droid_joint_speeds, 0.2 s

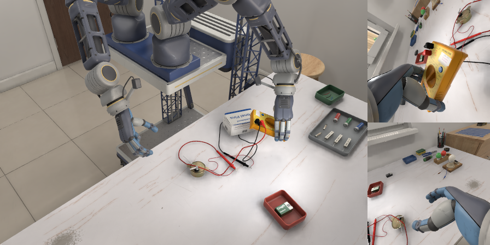R joints -31 56 29 82 28 18 6, 543 437 162, -60 46 -65, 77 53 -35, 58, tips 12 4 104, 20 75 105, 5 75 105, -9 34 55. L joints 76 49 -36 115 -83 -54 32, 170 617 91, -8 7 -99, -80 -60 2, 65, tips 9 1 104, 17 -78 106, 4 -77 105, -10 -77 102. Torso joints 528. Camera 914 975 791, -51 -56 -66, -73 68 -1

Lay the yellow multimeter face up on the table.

[0.00, -0.01, 0.00, 0.00, 0.00, 0.00, 0.00, 0.27, 0.000, 0.000, 0.000, 0.000, 0.000, 0.000, 0.000, 0.000, 0.000, 0.000, 0.000, 0.000, 0.19, 0.32, 0.15, -0.26, 0.59, -0.24, -1.24, 0.36, -0.006, 0.000, 0.000, 0.001, 0.007, 0.005, 0.000, 0.000, 0.000, 0.000, 0.000, 0.000, -0.002]
